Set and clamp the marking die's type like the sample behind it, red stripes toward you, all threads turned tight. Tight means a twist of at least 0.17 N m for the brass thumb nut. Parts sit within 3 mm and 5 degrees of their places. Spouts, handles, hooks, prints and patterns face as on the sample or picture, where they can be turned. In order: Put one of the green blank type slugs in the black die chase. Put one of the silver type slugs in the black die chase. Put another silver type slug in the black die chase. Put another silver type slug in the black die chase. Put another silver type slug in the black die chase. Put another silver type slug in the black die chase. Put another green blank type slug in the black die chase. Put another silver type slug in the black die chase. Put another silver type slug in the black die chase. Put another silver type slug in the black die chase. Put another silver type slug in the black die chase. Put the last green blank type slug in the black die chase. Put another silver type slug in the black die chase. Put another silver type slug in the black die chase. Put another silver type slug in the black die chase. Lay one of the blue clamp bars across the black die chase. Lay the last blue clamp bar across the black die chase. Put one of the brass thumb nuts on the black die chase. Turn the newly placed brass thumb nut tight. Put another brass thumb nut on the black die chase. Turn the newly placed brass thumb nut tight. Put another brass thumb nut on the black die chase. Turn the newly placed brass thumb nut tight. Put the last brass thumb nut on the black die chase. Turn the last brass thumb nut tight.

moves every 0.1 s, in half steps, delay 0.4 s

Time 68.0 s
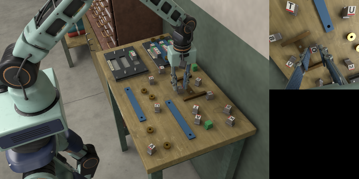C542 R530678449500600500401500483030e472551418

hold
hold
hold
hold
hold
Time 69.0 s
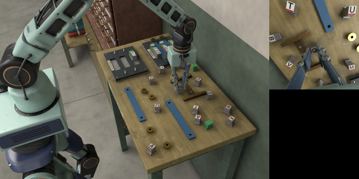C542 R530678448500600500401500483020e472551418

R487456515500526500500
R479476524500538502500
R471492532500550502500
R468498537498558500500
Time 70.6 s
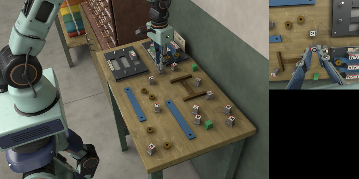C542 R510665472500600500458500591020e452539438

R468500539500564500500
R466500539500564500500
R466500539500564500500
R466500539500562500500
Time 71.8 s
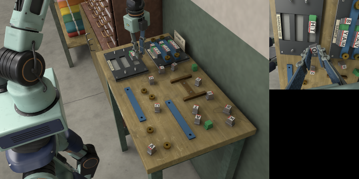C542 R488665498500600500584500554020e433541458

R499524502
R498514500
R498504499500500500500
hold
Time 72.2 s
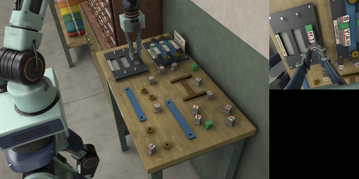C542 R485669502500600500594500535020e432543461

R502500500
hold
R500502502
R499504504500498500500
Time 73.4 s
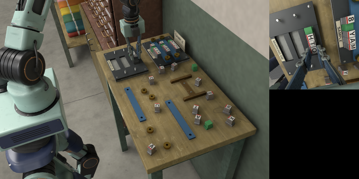C542 R485675503500600500594500534020e433546464

hold
R500502502500500500510
hold
hold
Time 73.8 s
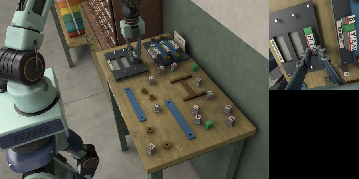C542 R485676503500600500594500534020e433546464

hold
R500494498
R500484500
R501474498500496500500
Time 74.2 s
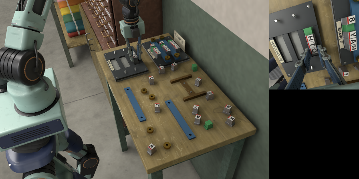C542 R485676504501600500594499534030e433547465

R502466493500492500500
R506472484498482500500
R511486470500468500500
R519498458500454502500
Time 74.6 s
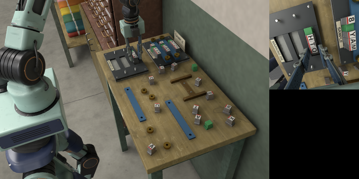C542 R485674503500600500594499534030e432545463

R522500447500444502500
R523500445500438500500
R525500442500436500500
R525500442500436500500
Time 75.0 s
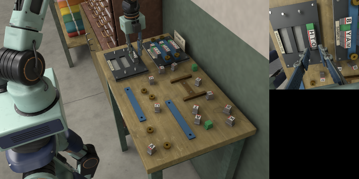C542 R486669499501600500586499551030e434541458

R525500442500436500500
R525500442500436500500
R524500440500436500500
R521506445500440500500
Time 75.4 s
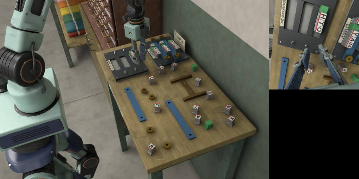C542 R491669488500600500559500581030e439539451

R520514454500446500500
R516518463500458500500
R511516477500474500500
R505510488500486500500
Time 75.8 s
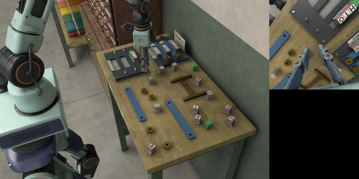C542 R496669475500600500514500599030e445537442

hold
R500500498
hold
hold
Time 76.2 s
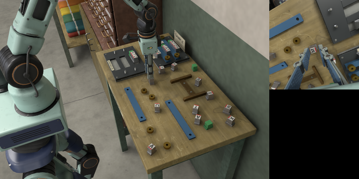C542 R500673466500600500481500598030e450537436

R500508500
R500516500
R500520500
R502520500
R500516500
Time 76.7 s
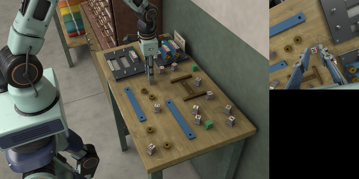C542 R500673466500600500480500598030e450537436

R500510500
R500506500
R500502500
hold
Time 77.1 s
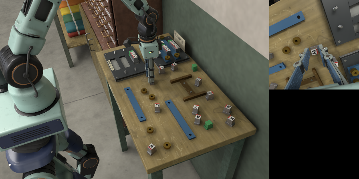C542 R500678466500600500480500598030e453540438

hold
R500500500500498500485
hold
hold
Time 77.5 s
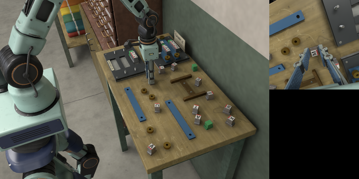C542 R500679466500600500480500598030e453540438

hold
hold
hold
R500492500
R500480500
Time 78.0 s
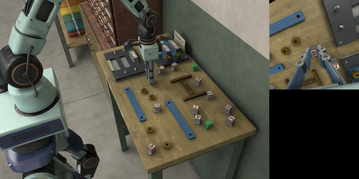C542 R500679466500600500479500598020e453540438

R500462502500498500500
R499442504500494500500
R495442512500484500500
R491460521500470500500
R487482530498454500500
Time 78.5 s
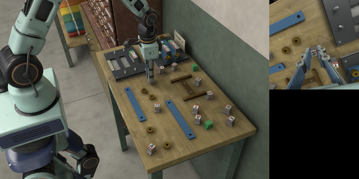C542 R500677466500600500479500598020e452539437

R484492537498442500500
R481498542500436502500
R481502542502434501500
R483502541502434500500
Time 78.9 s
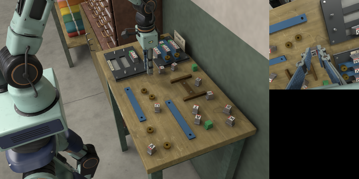C542 R499666468501600501467500594020e447534434

R481500542502434500500
R480500542502436500500
R482500544502434500500
R482500544500434500500
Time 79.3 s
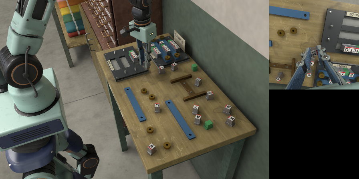C542 R495665477500600500428500569020e448535435

R482500544500434500500
R481502540500438500500
R484506535502446501500
R490518525502460501500
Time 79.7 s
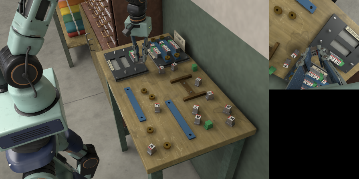C542 R491665486500600500403500526020e449537436

R493532514500476500500
R496534507500488500500
R499526502
R500516500
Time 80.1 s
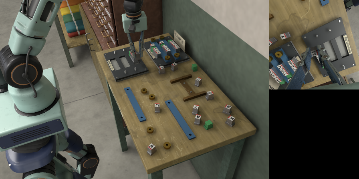C542 R488666495500600500402500479020e452539438

hold
hold
hold
R500500500500498500500
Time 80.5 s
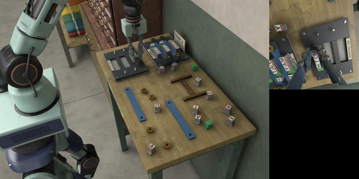C542 R487672497500600500405500468020e455543441

hold
R499502502
R499506504500498500500
R499508504
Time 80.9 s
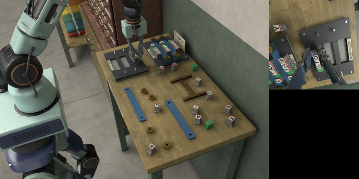C542 R487673497500600500406500467020e455543441

R500510502
R500510500
R500510500
hold
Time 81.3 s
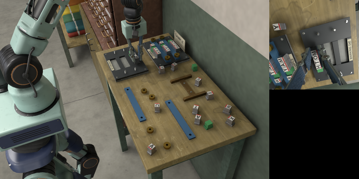C542 R487674498500600500406500466020e456544442

R500504500
hold
hold
hold
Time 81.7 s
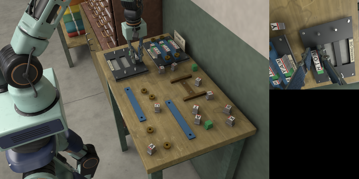C542 R487676498500600500406500466020e456545443

R500500500500500500510
hold
hold
hold
R500494500
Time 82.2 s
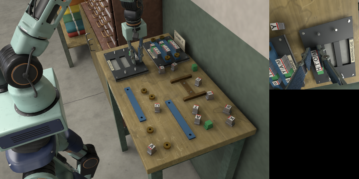C542 R487676498500600500406500466020e456545443

R500484500
R504474499
R511468495500498500500
R529472493500492500500
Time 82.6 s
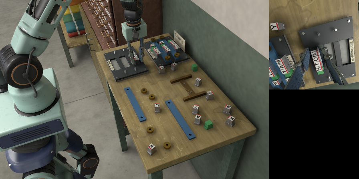C542 R487676498500600500406500466030e456545443

R552486487500488500500
R573498480500484500500
R593502475500480500500
R600502473500478500500
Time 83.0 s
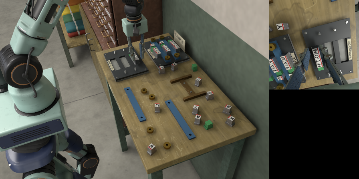C542 R488670498500600500406500465030e455543441

R604502472502478500500
R597506474502480500500
R585514477501482498500
R564518484500486498500
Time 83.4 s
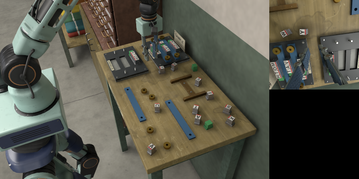C542 R506669493500600500412500453030e462547437

R543516489500490498500
R523510494
R508504498
hold
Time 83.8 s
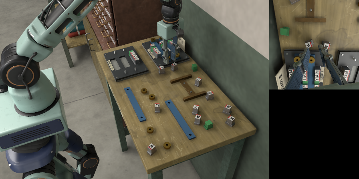C542 R526671487499600500420500440030e472556433

hold
R500500500
R500504498
R498510499
